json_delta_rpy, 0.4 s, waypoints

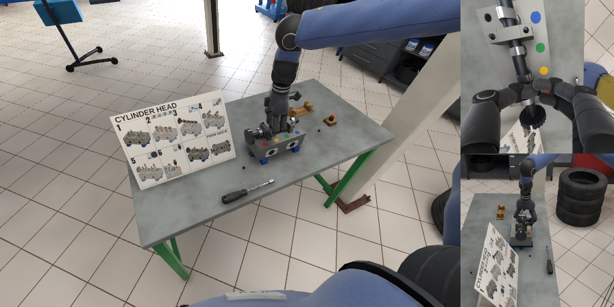R 700 -315 974, 0 1 -100, -100 1 0, 0, tips 0 -10 159, 15 2 157, -15 14 162. Base. Head -12 49. Camera 132 -24 1539, 64 -13 -76, -21 -98 0

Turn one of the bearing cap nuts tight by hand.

{"arm": {"position": {"x": -5.8, "y": 2.2, "z": -1.1}, "rotation": {"roll": -0.4, "pitch": 0.1, "yaw": -44.3}, "thumb": {"thumb_x": 0.0, "thumb_y": 12.8, "thumb_z": -9.7}, "index": {"index_x": 0.0, "index_y": -3.4, "index_z": -2.2}, "middle": {"middle_x": 0.0, "middle_y": -18.1, "middle_z": -9.6}}, "base": {"forward": -0.1, "left": 0.0, "turn_left": 0.0}}
